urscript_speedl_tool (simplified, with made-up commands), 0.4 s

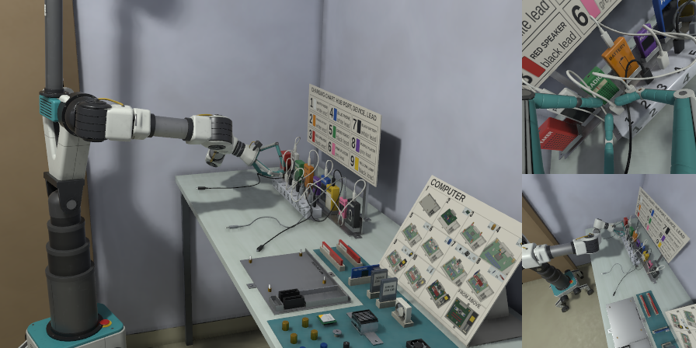R 114 739 2282, 88 46 9, -39 83 -39, 24, tips 0 -19 168, 18 7 167, -16 9 167. Base. Camera 796, 0 31 95, 100 -1 0

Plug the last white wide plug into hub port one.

speedl(in_tool([0.001, 0.001, -0.039, 0.00, 0.00, 0.00]), a=5)
rq_move(219)
set_thumb([0.000, 0.000, 0.000])
set_index([-0.005, -0.006, -0.002])
set_middle([0.000, 0.000, 0.000])
set_base([0.001, 0.000, 0.001])
